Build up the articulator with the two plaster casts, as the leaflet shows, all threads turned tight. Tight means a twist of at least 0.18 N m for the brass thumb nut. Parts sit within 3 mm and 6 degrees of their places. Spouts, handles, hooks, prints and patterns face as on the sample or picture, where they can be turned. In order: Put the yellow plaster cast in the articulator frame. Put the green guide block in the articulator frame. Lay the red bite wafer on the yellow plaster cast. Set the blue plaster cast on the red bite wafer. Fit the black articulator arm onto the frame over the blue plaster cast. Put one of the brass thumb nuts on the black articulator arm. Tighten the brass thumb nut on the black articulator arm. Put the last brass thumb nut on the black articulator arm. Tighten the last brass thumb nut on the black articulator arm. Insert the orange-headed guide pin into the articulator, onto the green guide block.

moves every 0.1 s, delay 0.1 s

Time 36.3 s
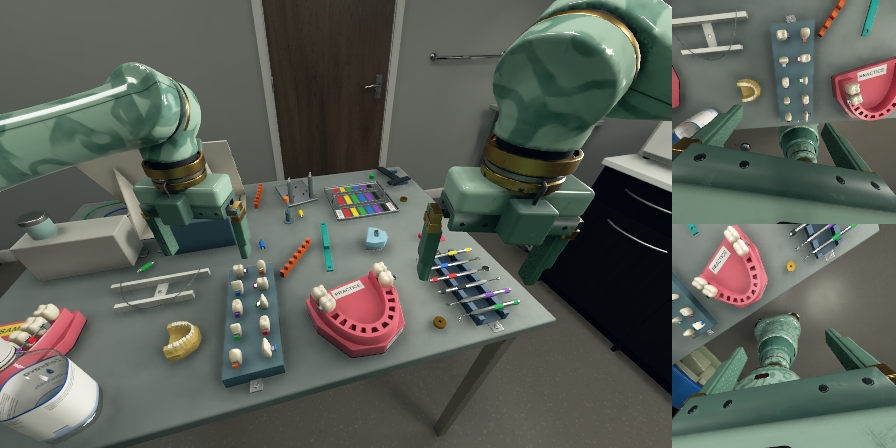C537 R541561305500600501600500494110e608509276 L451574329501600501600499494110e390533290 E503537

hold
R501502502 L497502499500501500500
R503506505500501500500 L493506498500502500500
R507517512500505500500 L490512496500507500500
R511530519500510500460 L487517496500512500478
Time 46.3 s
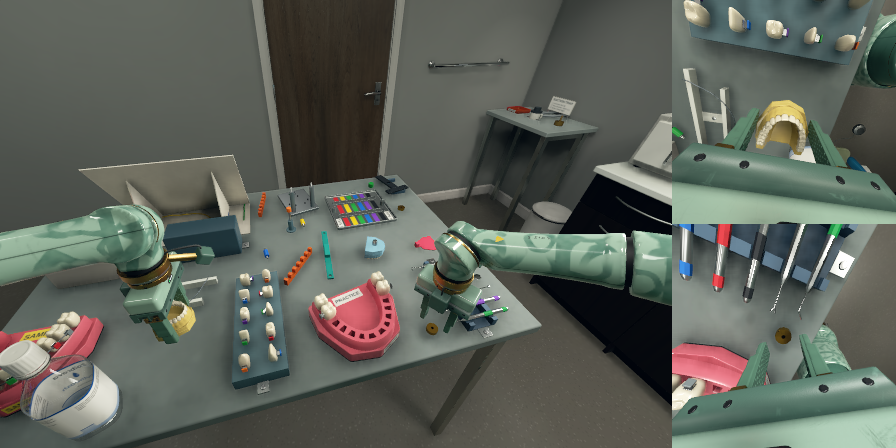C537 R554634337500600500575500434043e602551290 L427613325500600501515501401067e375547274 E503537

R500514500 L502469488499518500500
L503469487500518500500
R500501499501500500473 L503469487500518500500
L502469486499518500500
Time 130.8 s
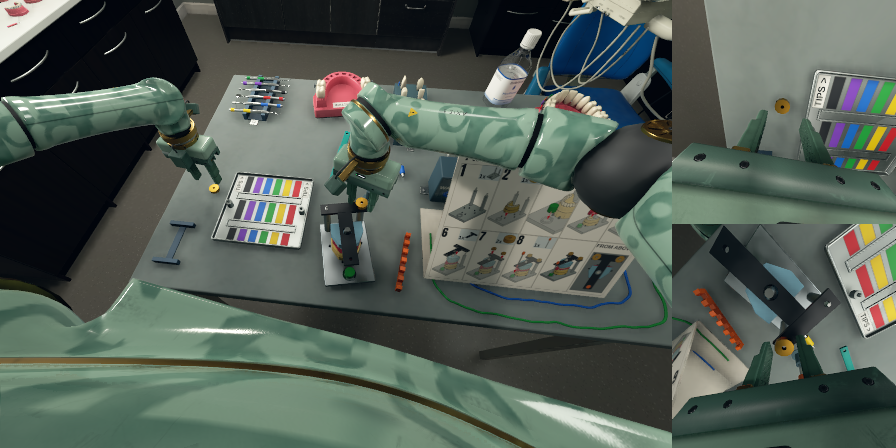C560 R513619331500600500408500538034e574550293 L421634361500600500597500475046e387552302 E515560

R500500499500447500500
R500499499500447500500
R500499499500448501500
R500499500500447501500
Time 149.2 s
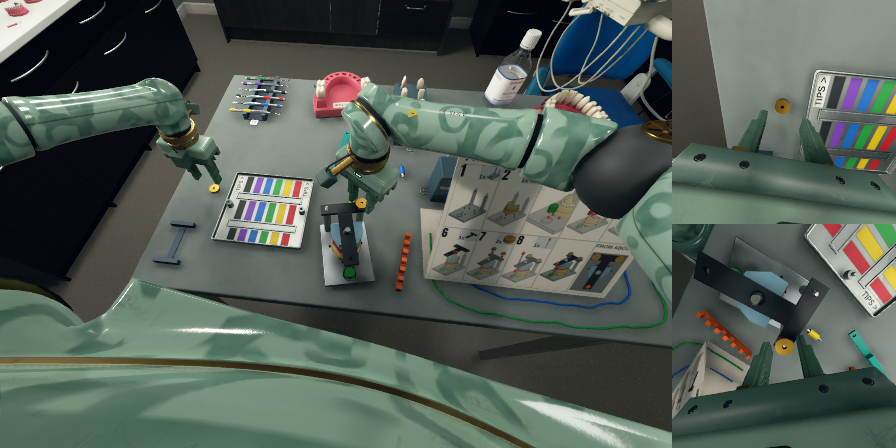C560 R513619331500600500421500561034e574551293 L421634361500600500597500475046e387552302 E515560

R501500500500449500500
R500499500500449500500
R500499499500449500500
R500499500500449501500
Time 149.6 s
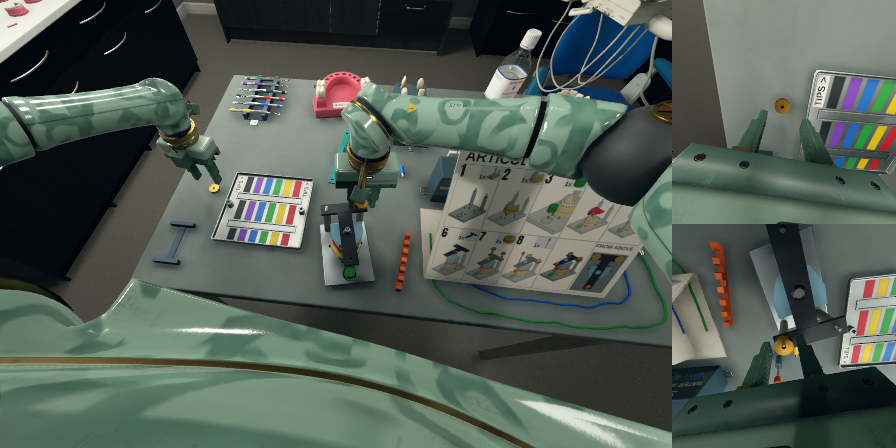C560 R513619331500600500401500489034e573546294 L421634361500600500597500475046e387552302 E515560

R500500499500449501500
R500500500500449500500
R500500499500449500500
R500499500500449501500e499496501
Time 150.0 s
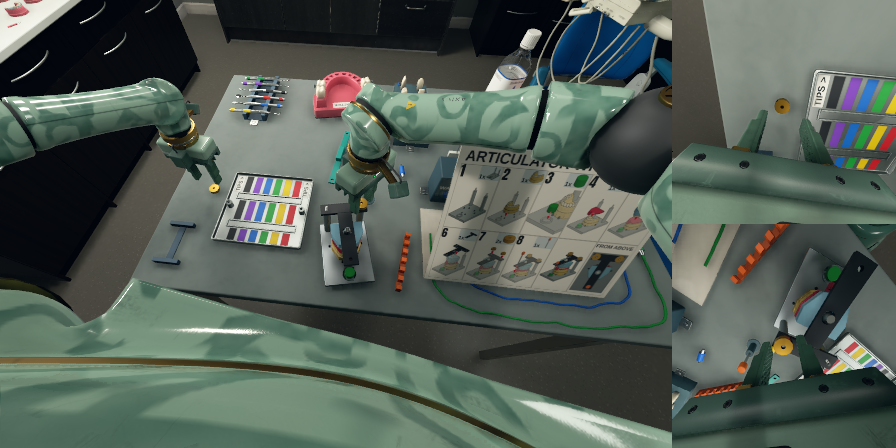C560 R513619331500600500435500424034e572542295 L421634361500600500597500475046e387552302 E515560

R500499499500449501500
R500500500500449500500
R500500500500448500500
R500499500500448500500
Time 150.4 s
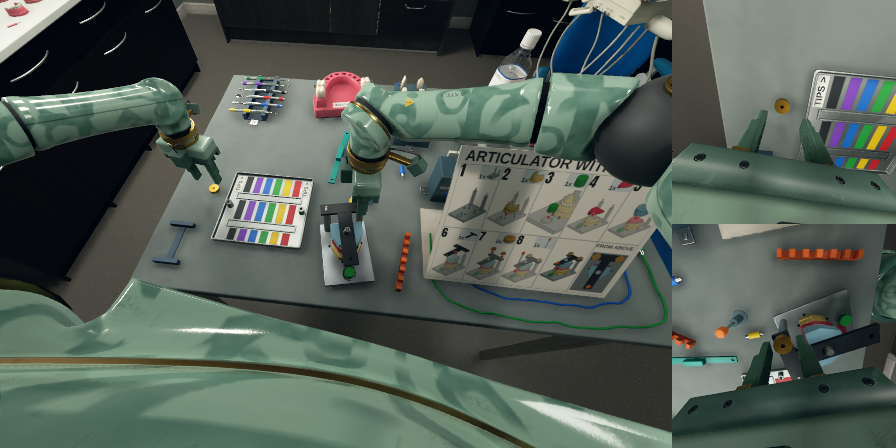C560 R513619331500600500506500400034e571540295 L421634361500600500597500475046e387552302 E515560

R500499499500453501500
R500499499500470501500
R500500500500489500500
R500500500
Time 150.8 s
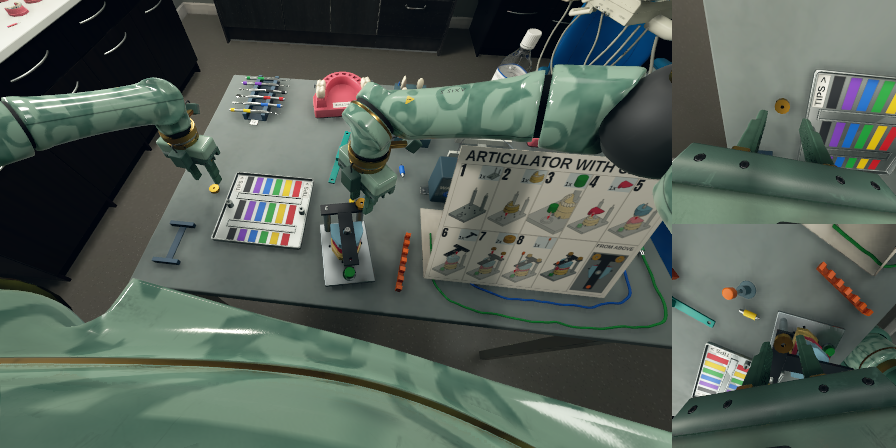C560 R513619331499600500558500418034e571537295 L421634361500600500597500475046e387552302 E515560

hold
R500499499500500500490
hold
hold
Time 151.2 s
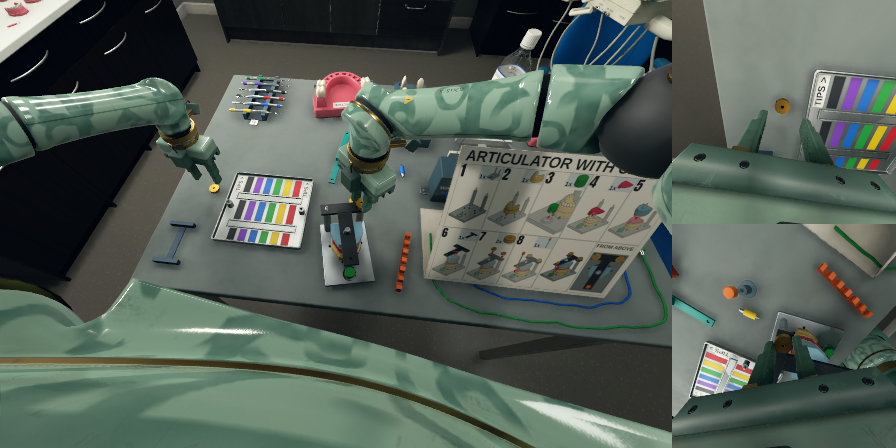C560 R513619331500600500558500419025e570537295 L421634361500600500597500475046e387552302 E515560

hold
R501500499500501500490
R501500499500501500490
R501500499500500500490
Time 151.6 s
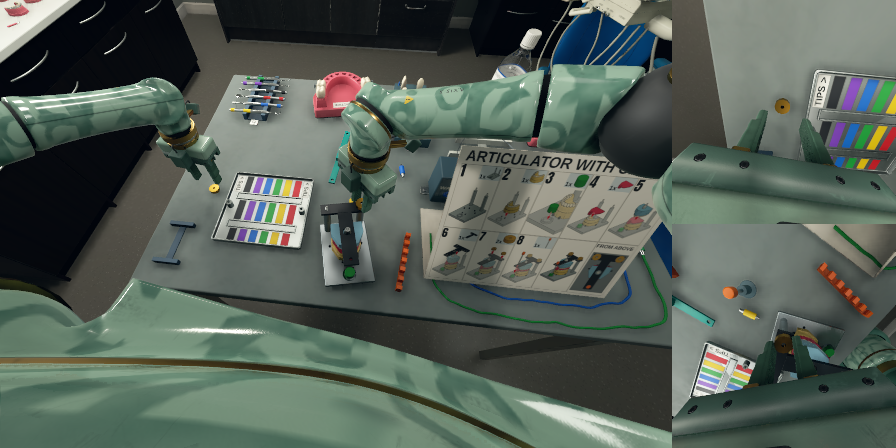C560 R513619331500600500557500418024e571537295 L421634361501600500597500475046e387552302 E515560

R501503499
R500505499500503500500
R501506499500517500500
R501506499500531500500
R501506499499539499500
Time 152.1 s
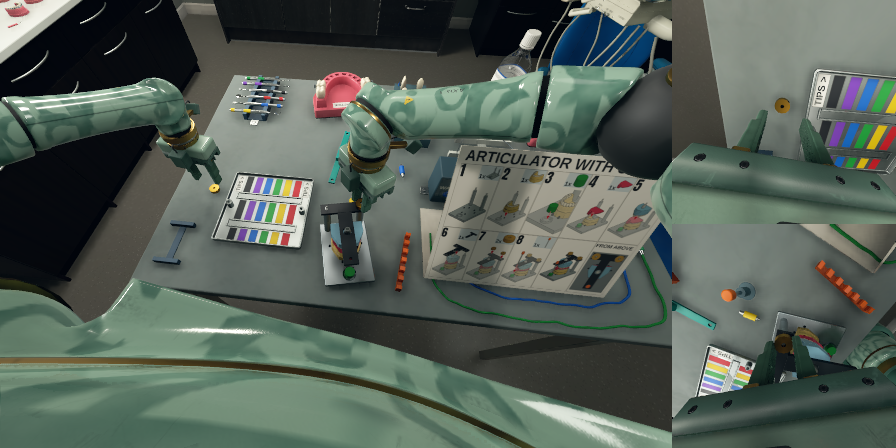C560 R513619332500600500549501413024e571538296 L421634361500600500597500475046e387552303 E515560

R501506499499540499500
R501506499500541500500
R501506498500541500500
R501506498499541500500e502512499
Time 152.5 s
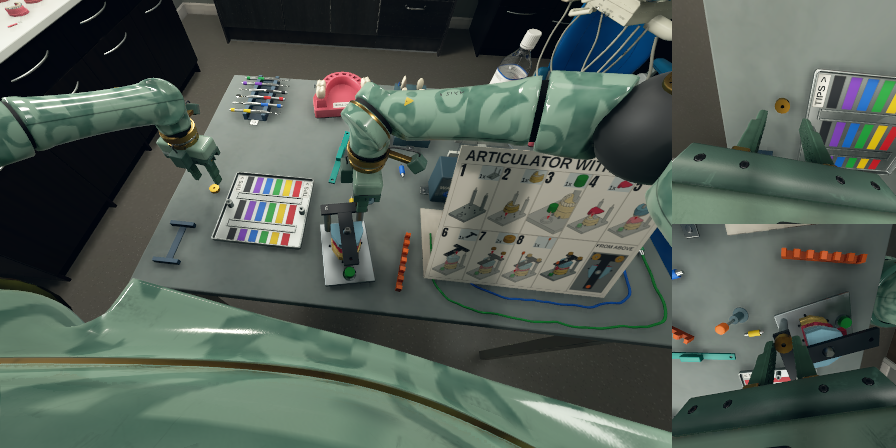C560 R513619332500600501493501400024e571539295 L421634361501600500597500475046e387552303 E515560

R501506498499541500500e503513498
R501506498499542500500
R501506498499541500500
R501506497499541500500
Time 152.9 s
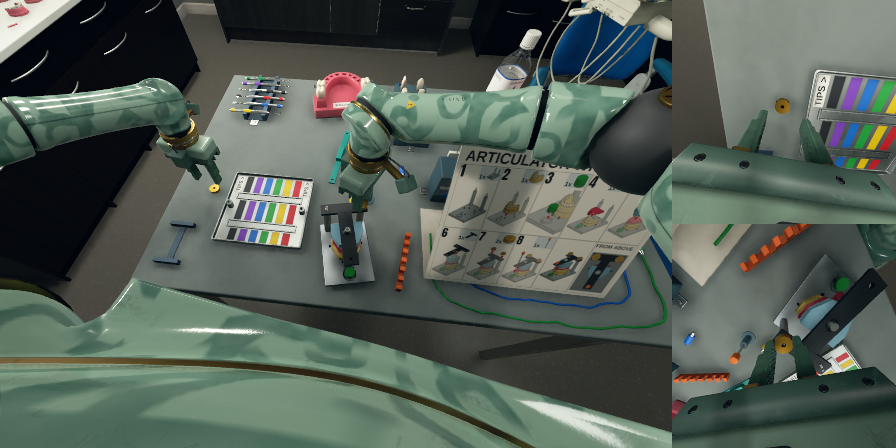C560 R513619332500600501438500421024e572543295 L421634361501600500597500475046e387552303 E515560

R500506497499541500500
R500505497499541500500
R500505497499541500500
R500505497499541500500
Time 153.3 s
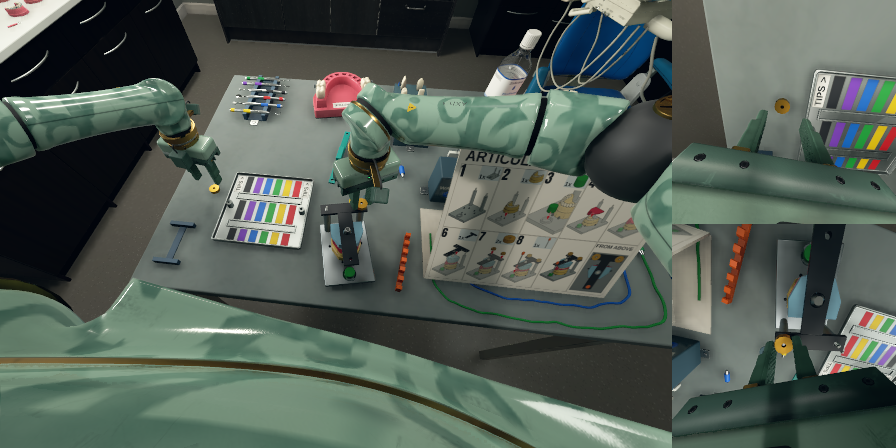C560 R513620332500600501405500470023e573545294 L421634361500600500597500475046e387552302 E515560

R500505497499541500500
R500505497499541500500
R499505497499541500500
R499505497499541500500
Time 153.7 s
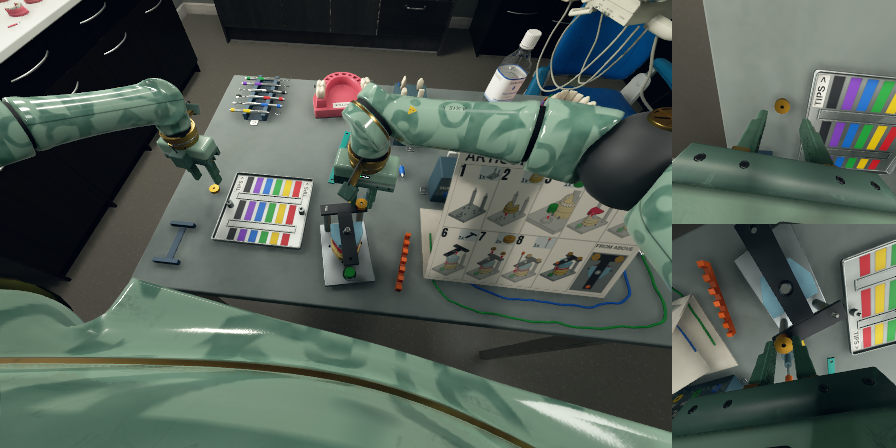C560 R513620332500600501404500529023e573548294 L421634361500600500597500475046e387552302 E515560

R499505497499541500500
R499505497499541500500
R499505497499539500500
R500500500500498500500
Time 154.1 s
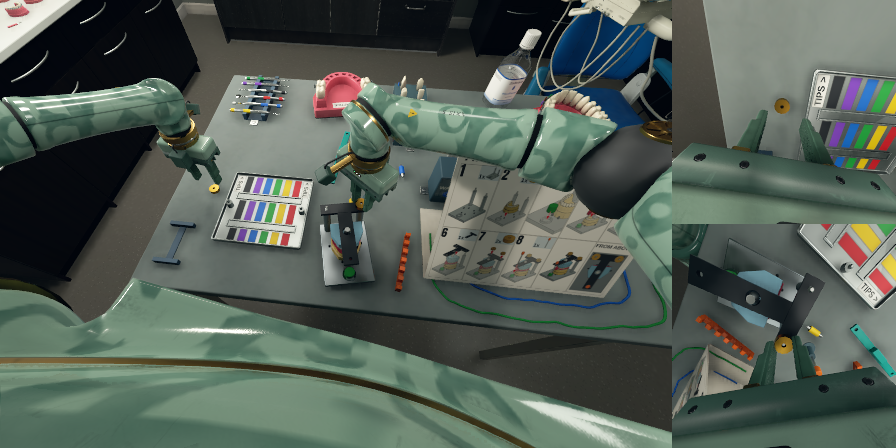C560 R513620332500600501437500578023e574551293 L421634361500600500597500475046e387552302 E515560

hold
hold
hold
hold
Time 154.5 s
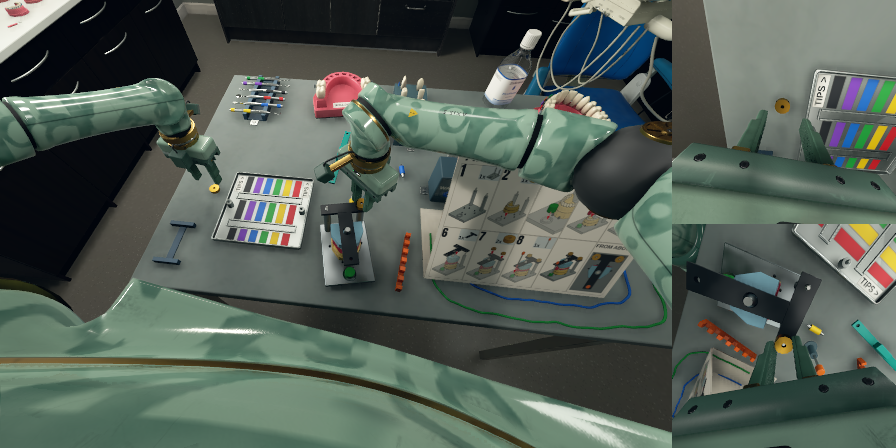C560 R513619332500600500436500577023e574551293 L421634361500600500597500475046e387552302 E515560

R500502500
R500505500500501500500
R500505500500507500500
R500505500500512500500
R500505500500510500500
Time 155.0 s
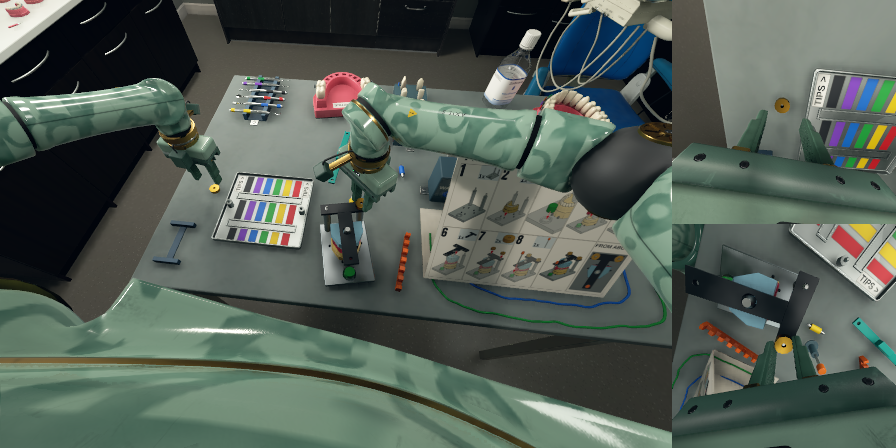C560 R513620332500600500440500580023e573551293 L421634361500600500597500475046e387552303 E515560

hold
hold
R500503500
R500500500
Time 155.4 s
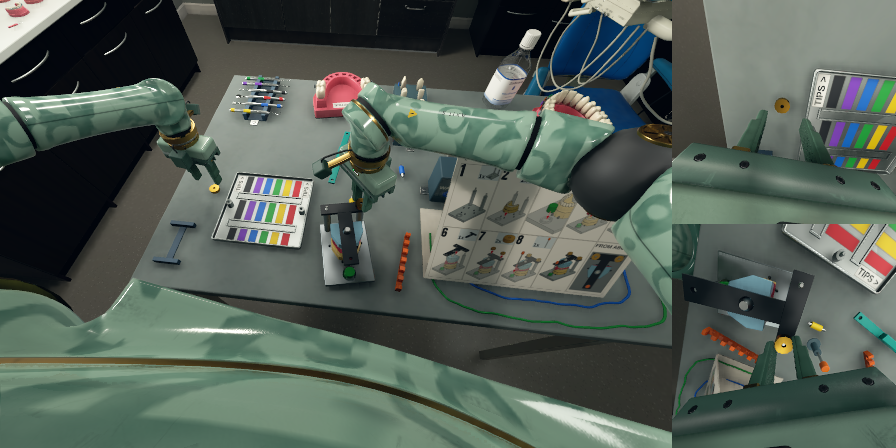C560 R513620332500600500445500583023e573551293 L421634361500600500597500475046e387552303 E515560

hold
R500500500500502500510
R500500500500501500509
hold
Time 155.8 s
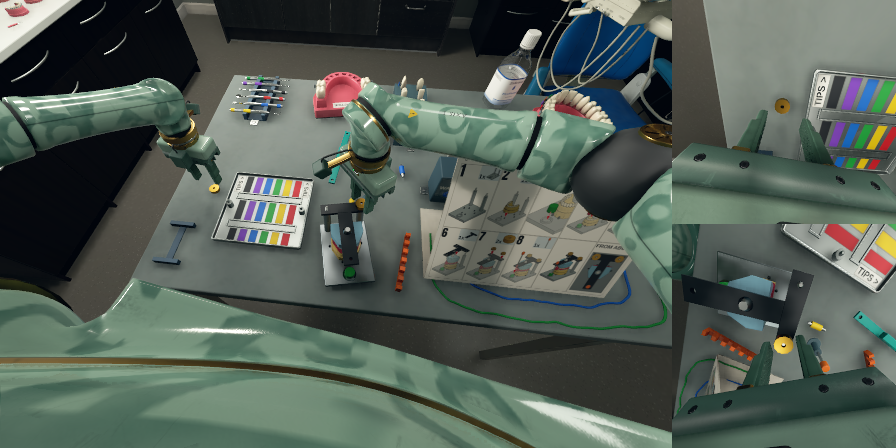C560 R513620332500600500446500584033e574551293 L421634361500600500597500475046e387552302 E515560

hold
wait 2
L499506500500502500500
L499513501500505500500
L499519501500506500500
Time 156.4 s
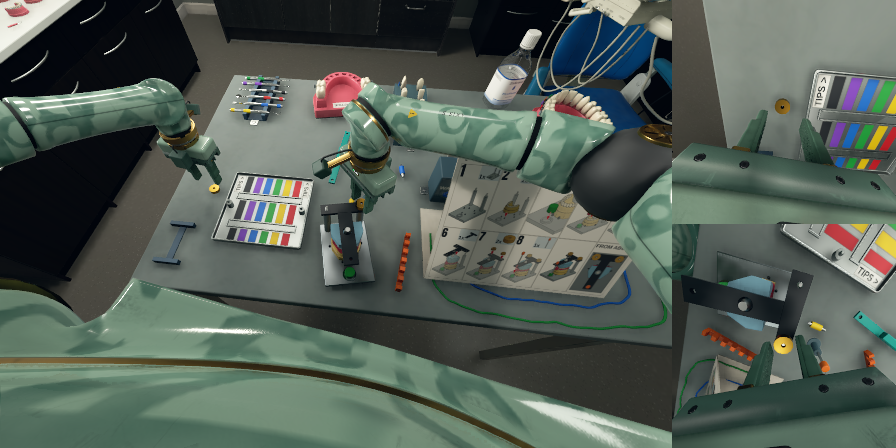C560 R513620332500600500446500584032e574551293 L421635361500600500596500474046e388553302 E515560

L500522501500505500500
L499520500
L500514500
L500507500
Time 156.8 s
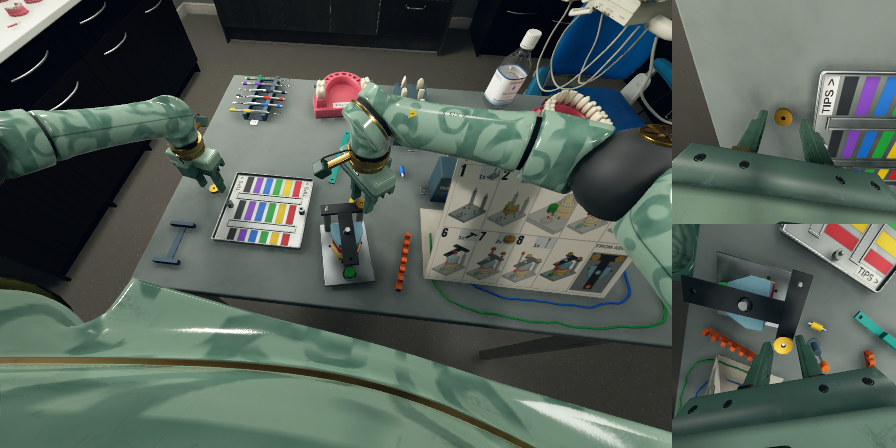C560 R513620332500600500446500584032e574551293 L421644362500600500594499467046e390557304 E515560

hold
hold
L500499499500500500472
hold
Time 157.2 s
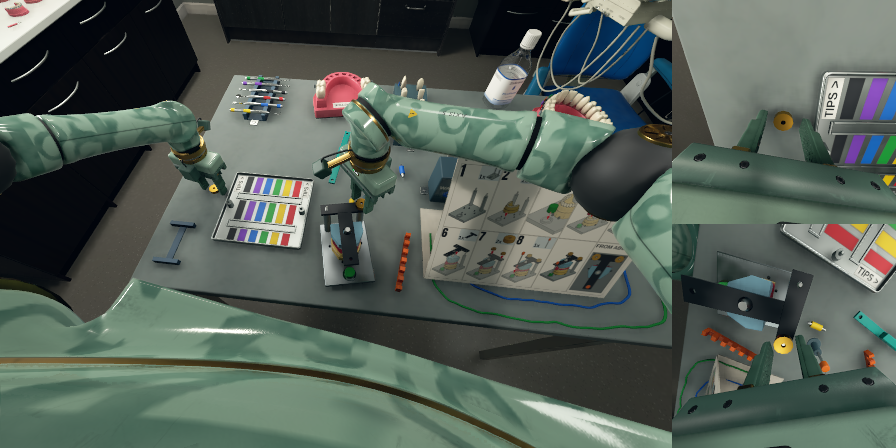C560 R513620332500600500446500584032e574551293 L421646362500600500594500467046e391558304 E515560

hold
hold
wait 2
R500491499 L501491500
R499480500 L503482499
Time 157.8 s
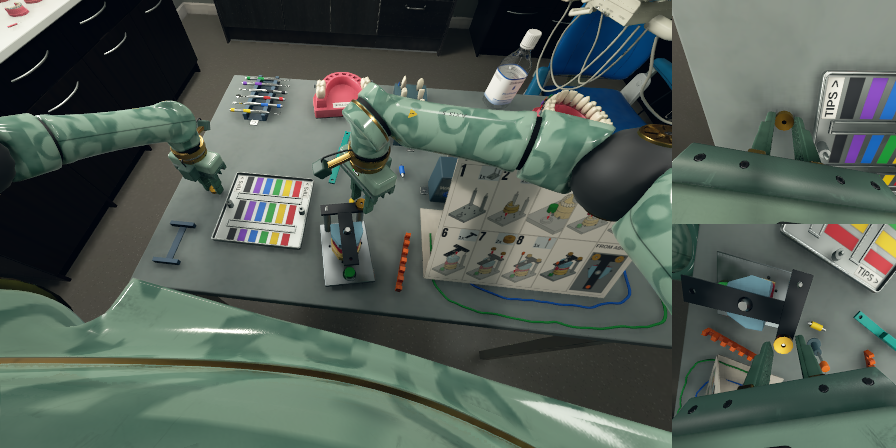C560 R513620332500600500446500584032e574551293 L421646362500600500594500467024e391558304 E515560

R500467500 L510471496500498500500
R501458499 L518464492500495500500
R505453497500502500500 L528465488500494500500
R511451495500505500500 L537469484500493500500
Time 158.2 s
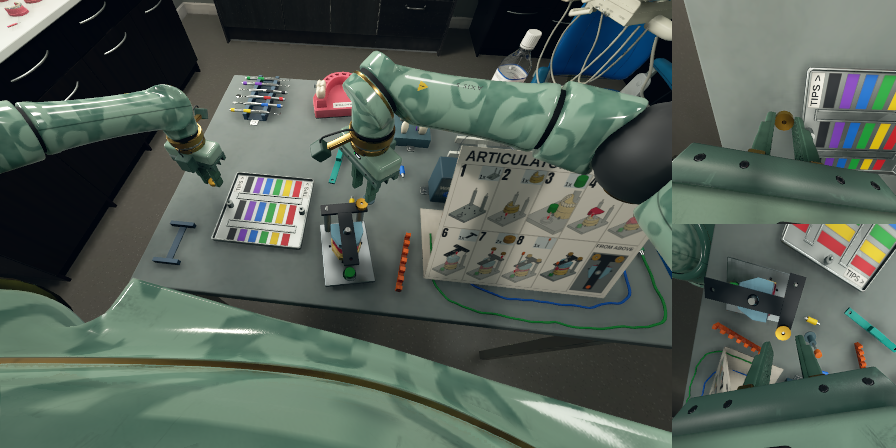C560 R513607332500600500445500584032e575544294 L425635360500600500595500470024e388553303 E515560

R522458489500507500500 L542476482499493500500
R533465484500508500500 L545480481499493500500
R540473480499508500500 L547484481500493500500
R544479479499508500500 L548487480500493500500
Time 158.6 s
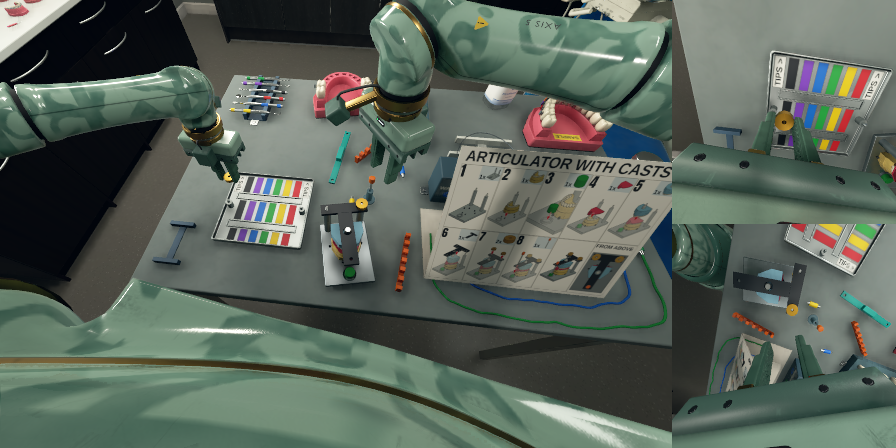C560 R522589328500600501453499588032e586533291 L442623353500600500598500480024e390550305 E515560

R546485478499509500500 L548489480500493500500e521497518
R547489477499509500500 L548489480500493500500
R547491477499509500500 L547490480500493500500
R547492477499509500500 L548491479500493499500
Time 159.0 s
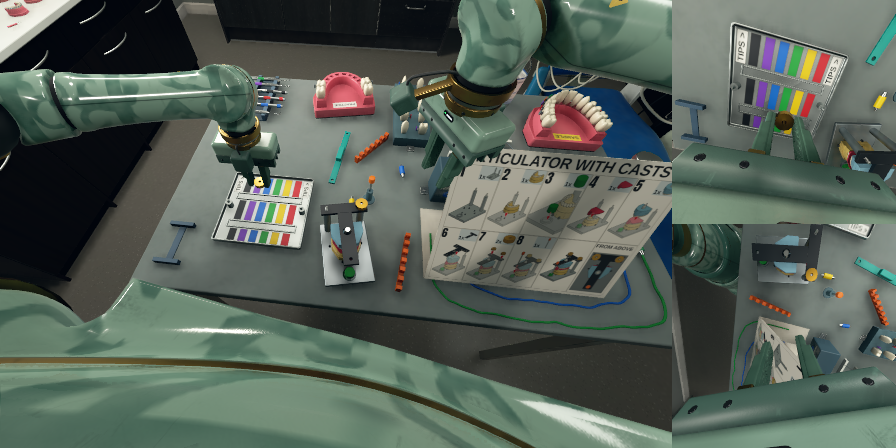C560 R541582319500600501465499594032e604529281 L462618344500600500600500491024e398549312 E515560

R547493477500509500500 L548491480500493499500
R548493477500509500500 L547492480500493500500
R548494477499509499500 L545494481500493500500
R547494477499508499500 L541498482500494499500
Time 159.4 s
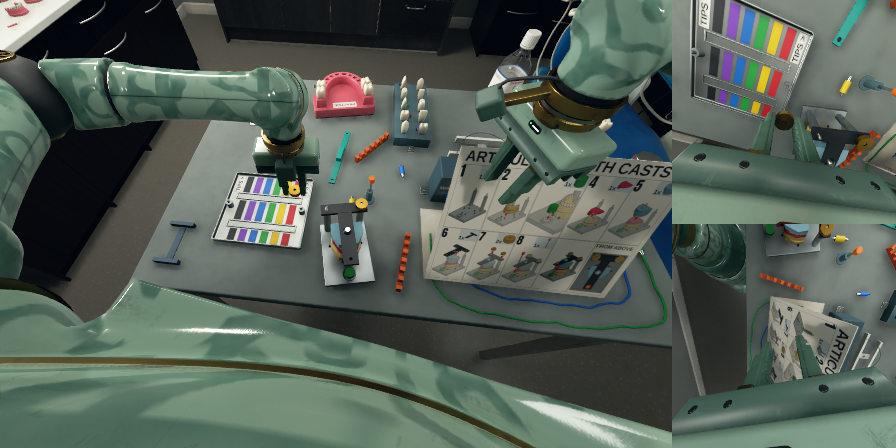C560 R561578309499600501478499597032e621528265 L482615336500600500600500501024e412549320 E515560

R547494477499508500500 L531503487500495499500
R547493477499509500500 L520506491500497500500
R545494478499509500500 L509504495
R541495480499508499500
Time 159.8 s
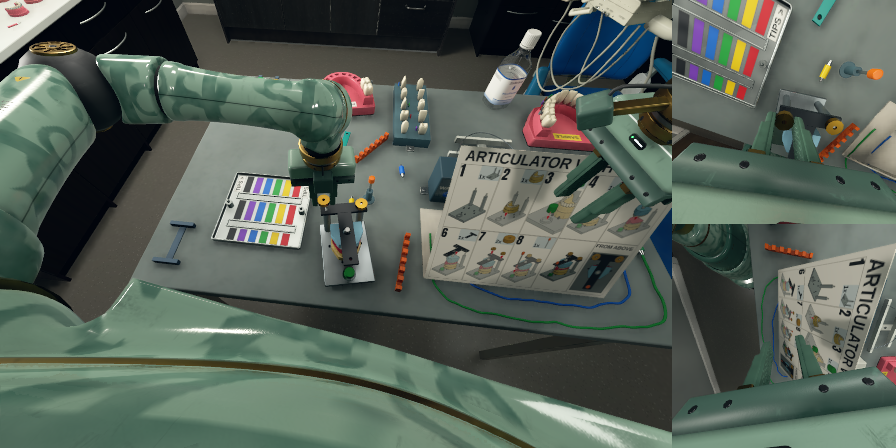C560 R581575300499600501490499599032e631527246 L496616330500600500600500508024e424549324 E515560

R532496484500506499500 L499500500
R522497489500504499500
R511499495 L500500500
hold
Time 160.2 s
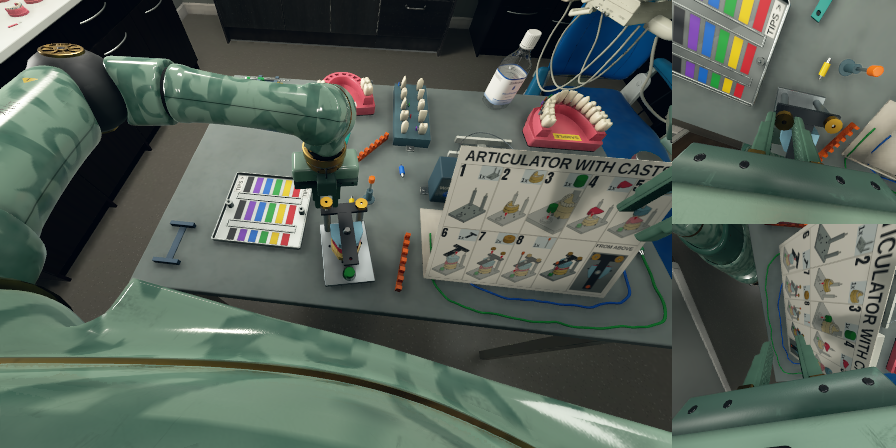C560 R596573293500600501499499600032e636528232 L497616329500600500600500508024e425550325 E515560

hold
hold
hold
L500501499
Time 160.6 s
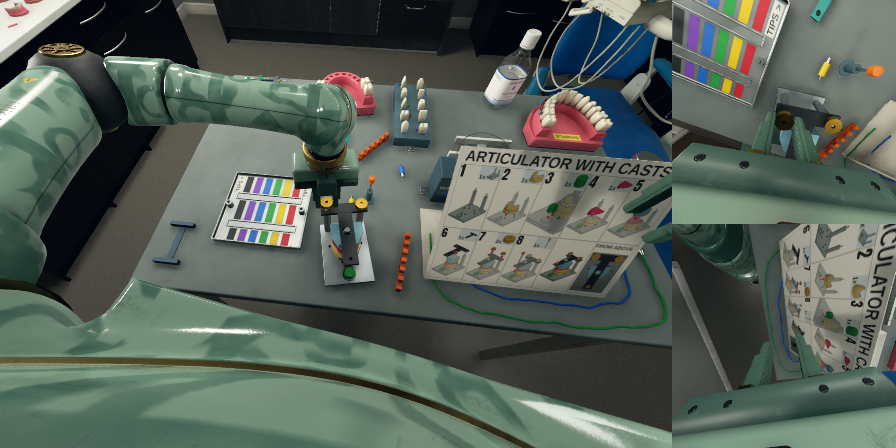C560 R596574293500600500499500600032e636528232 L497616329500600500600500508024e425550324 E515560

L499504499
L499504499
L499502500
L500501501
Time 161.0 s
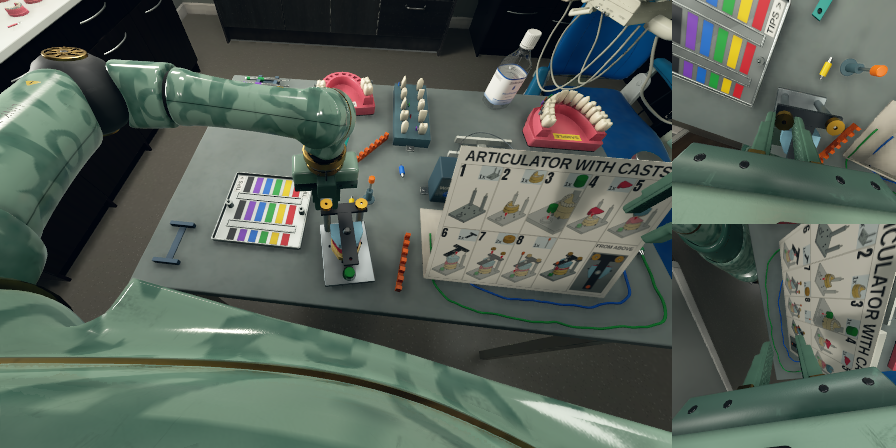C560 R596574293500600500500500600032e636528232 L497618329500600500600500508024e425551324 E515560

L500502501
L500502500
L500503499
L500504499
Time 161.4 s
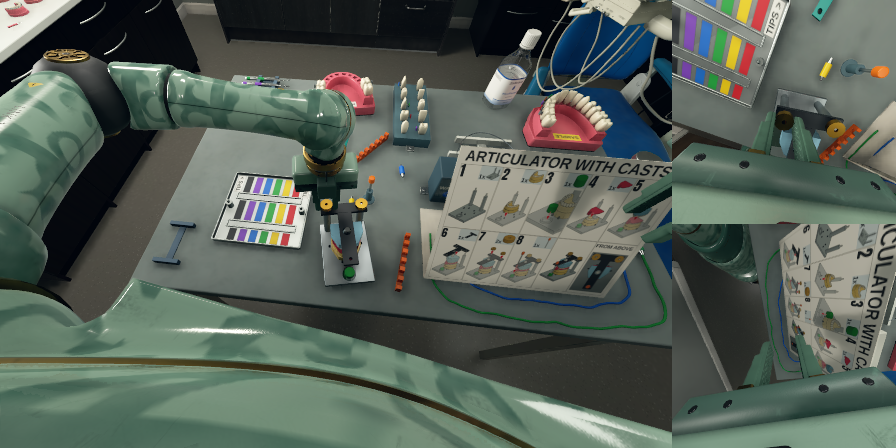C560 R596574293500600500499500600032e636528232 L497619330500600500600500508024e425551324 E515560

L499505499
hold
hold
hold
L500503500500522500505
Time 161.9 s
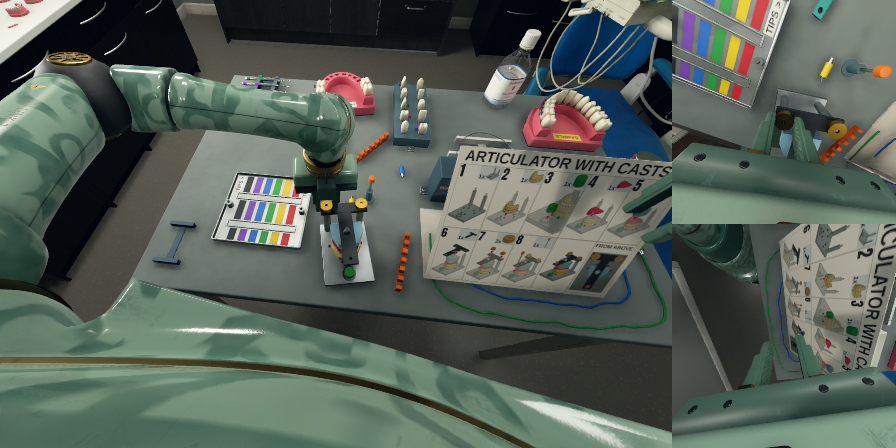C560 R596574293500600501499499600032e636528232 L497619330500600500600500508024e425552324 E515560

L500503500499545500500
L500503500499555500500
L500503500499557500500
L500503499499557500500
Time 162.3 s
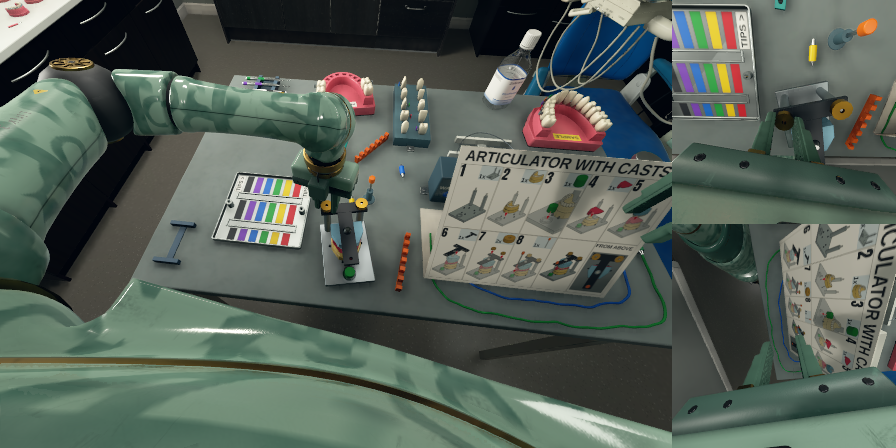C560 R596574293500600501499499600032e636528232 L497619330500600500590500457024e425554324 E515560

L500503499499557500500
L500503499499556500500
L501503499499556500500e499513496
L501503499499556500500
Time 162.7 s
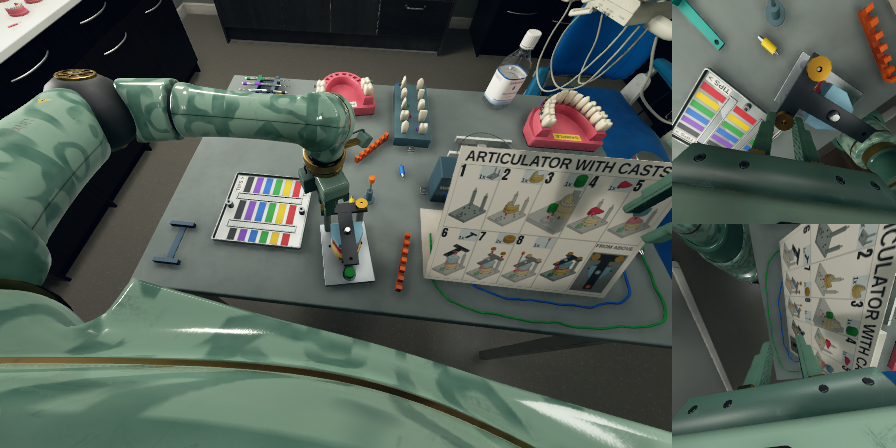C560 R596574293500600500499500600032e636528232 L496619330500600500530500404024e425556323 E515560

L500503498499557499500
L500502498499557499500
L500502498499557500500
L500502498499557500500
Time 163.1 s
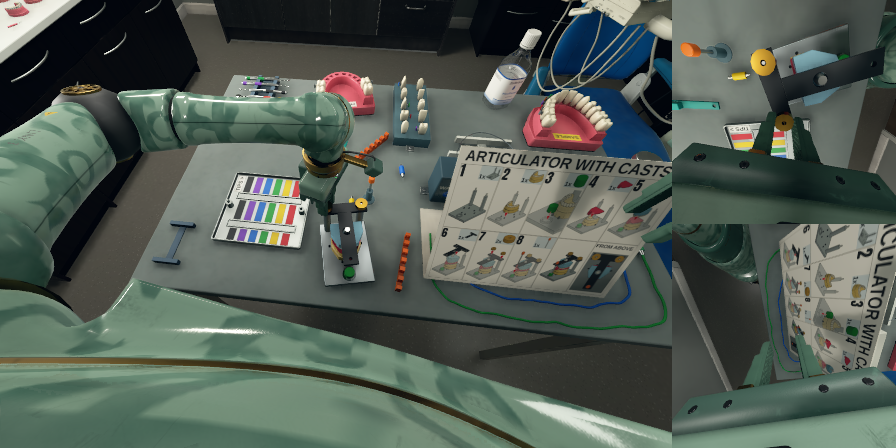C560 R596573293500600500499500600032e636528232 L496620330500600500450500414023e424560321 E515560

L500502498499557500500
L500502498499557500500
L500503498499556500500
L500503498499556501500e501511495
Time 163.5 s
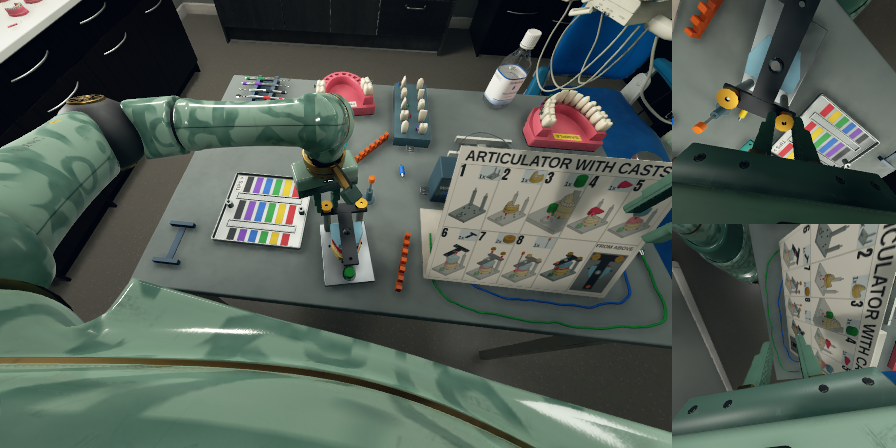C560 R596573293500600500500500600032e636528232 L497620330501600501402501480023e424563320 E515560

L500503498499556501500
L500503498499556500500
L500503498499557500500
L499503498499557501500
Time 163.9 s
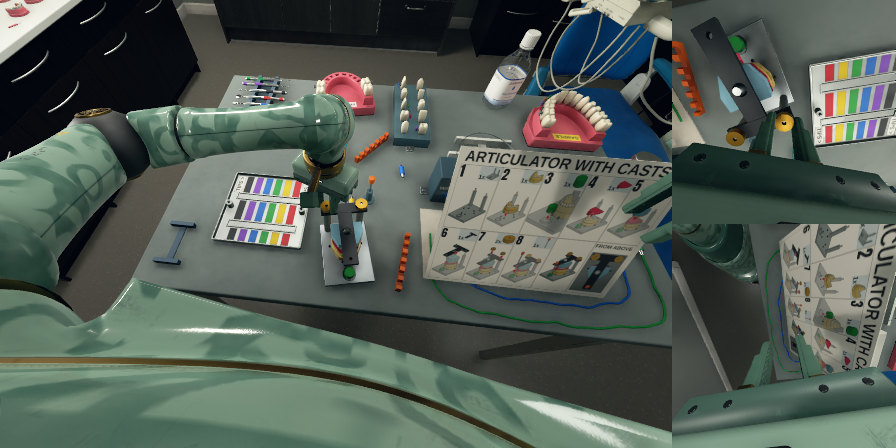C560 R596574293500600501500500600032e636528232 L497620330501600501418500557023e424567319 E515560

L499503498499557501500
L499503498499557501500e502512495
L499503498499553500500
L499503498499533500500
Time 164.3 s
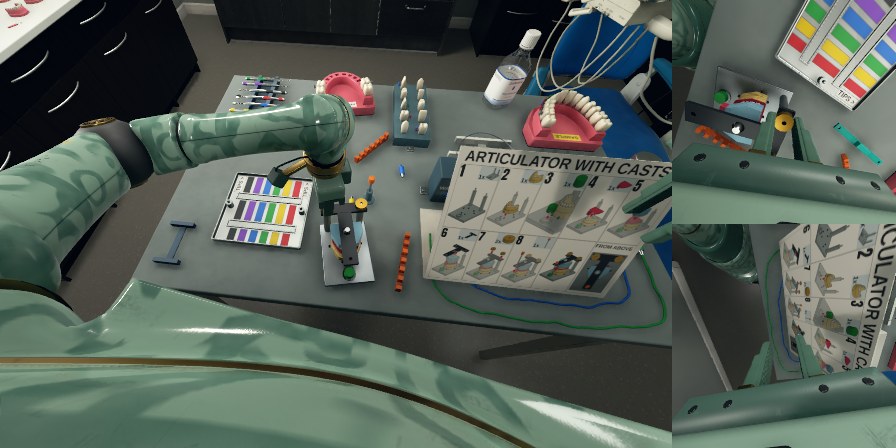C560 R596574293500600500499500600032e636528232 L497620330500600501488499599023e425570317 E515560

L499503498499509501511
L499503498499481501500
L500502499500459500500
L500499500500450500500
